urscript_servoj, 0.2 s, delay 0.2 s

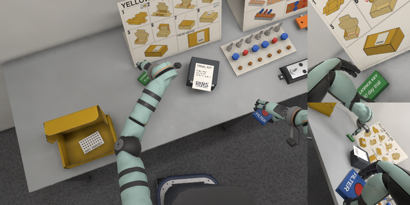R joints 42 80 -32 132 90 -67 41, 420 -213 1001, 5 3 -100, 77 64 5, 51, tips 13 8 105, 17 71 105, 3 71 105. L joints 63 24 -36 62 50 -109 109, 656 196 904, 0 0 -100, -74 -67 0, 66, tips 13 0 105, 18 -79 105, 3 -79 106. Torso joints 260. Base. Camera 230 204 1932, 27 -2 -96, -8 -100 0
servoj([0.7286, 1.3952, -0.5646, 2.3019, 1.5712, -1.1741, 0.7188]) # right
rq_move(94) # right
set_thumb([0.013, 0.008, 0.105]) # right
set_index([0.017, 0.071, 0.105]) # right
set_middle([0.003, 0.071, 0.105]) # right
servoj([1.1064, 0.4155, -0.6288, 1.0877, 0.8645, -1.9039, 1.9019]) # left
rq_move(45) # left
set_thumb([0.013, 0.000, 0.105]) # left
set_index([0.018, -0.079, 0.105]) # left
set_middle([0.003, -0.079, 0.106]) # left
set_torso([0.260])
set_base([0.000, 0.000, 0.0000])

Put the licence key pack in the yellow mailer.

servoj([0.7327, 1.3963, -0.5661, 2.2998, 1.5839, -1.1768, 0.7171]) # right
rq_move(141) # right
set_thumb([0.014, 0.026, 0.103]) # right
set_index([0.017, 0.059, 0.105]) # right
set_middle([0.003, 0.064, 0.104]) # right
servoj([1.1012, 0.4170, -0.6299, 1.0983, 0.8609, -1.9074, 1.9065]) # left
rq_move(43) # left
set_thumb([0.013, 0.001, 0.105]) # left
